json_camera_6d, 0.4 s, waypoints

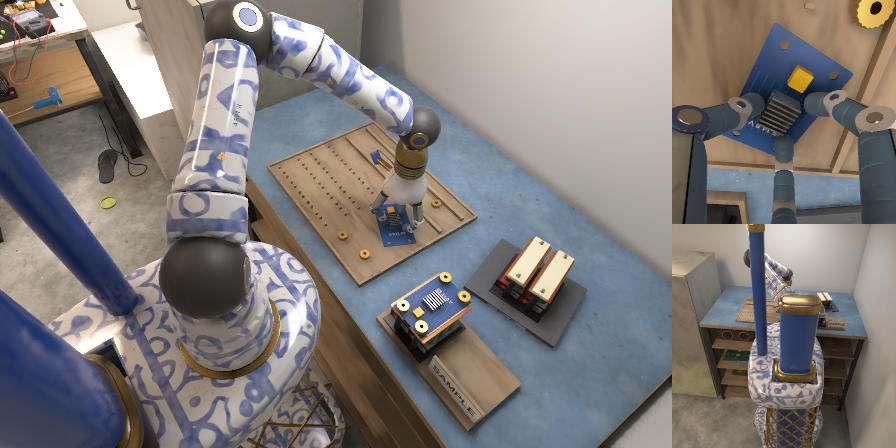R 135 -13 922, -3 61 79, 99 -10 12, 39, tips 0 -27 147, 24 14 147, -24 14 146. Base. Camera 1597, 2 -61 -79
{"arm": {"position": [0.135, -0.013, 0.922], "rotation": [-0.148, -0.784, 0.603, 0.988, -0.098, 0.115], "gripper": 0.039, "thumb": [0.000, -0.027, 0.147], "index": [0.024, 0.014, 0.147], "middle": [-0.024, 0.014, 0.146]}, "base": [0.000, 0.000, 0.000]}

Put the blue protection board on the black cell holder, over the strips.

{"arm": {"position": [0.135, -0.011, 0.925], "rotation": [-0.149, -0.784, 0.602, 0.988, -0.099, 0.115], "gripper": 0.036, "thumb": [0.000, -0.024, 0.147], "index": [0.022, 0.013, 0.147], "middle": [-0.022, 0.013, 0.146]}, "base": [0.000, 0.000, 0.000]}
